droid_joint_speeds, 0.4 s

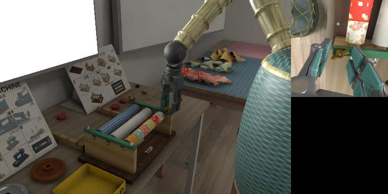R joints 143 24 44 131 -58 -51 -10, 511 -47 898, 0 0 -100, 100 -8 0, 42. Torso joints 502. Base. Camera 19 851 1394, 52 -75 -41, -81 -58 4

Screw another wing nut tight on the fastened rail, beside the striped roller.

[-0.29, 0.23, 0.32, 0.00, -0.26, -0.33, -1.90, 0.62, 0.002, 0.000, 0.000, 0.000]
